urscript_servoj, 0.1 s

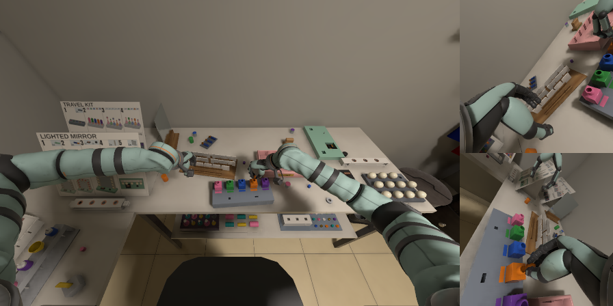R joints 39 41 -45 98 79 -67 9, 470 -109 118, 0 0 -100, 54 84 0, 4, tips 13 31 104, 21 46 105, 6 49 105. L joints 64 61 -76 119 59 -75 96, 460 158 182, 1 0 -100, -98 18 -1, 43, tips 13 -11 105, 20 -67 106, 6 -67 105. Torso joints 343. Base. Head 0 45. Camera 94 0 673, 68 0 -74, 0 -100 0
servoj([0.6828, 0.7225, -0.7900, 1.7104, 1.3744, -1.1740, 0.1633]) # right
rq_move(241) # right
set_thumb([0.013, 0.031, 0.104]) # right
set_index([0.021, 0.046, 0.105]) # right
set_middle([0.006, 0.049, 0.105]) # right
servoj([1.1212, 1.0647, -1.3347, 2.0837, 1.0246, -1.3043, 1.6727]) # left
rq_move(118) # left
set_thumb([0.013, -0.011, 0.105]) # left
set_index([0.020, -0.067, 0.106]) # left
set_middle([0.006, -0.067, 0.105]) # left
set_torso([0.343])
set_base([0.000, 0.000, 0.0000])
set_head([0.0013, 0.7860])

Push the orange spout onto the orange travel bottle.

servoj([0.6751, 0.7189, -0.7884, 1.7074, 1.3724, -1.1629, 0.1542]) # right
rq_move(255) # right
set_thumb([0.015, 0.039, 0.102]) # right
set_index([0.020, 0.042, 0.104]) # right
set_middle([0.005, 0.045, 0.104]) # right
rq_move(116) # left
set_index([0.020, -0.068, 0.106]) # left
set_base([0.000, 0.000, -0.0003])
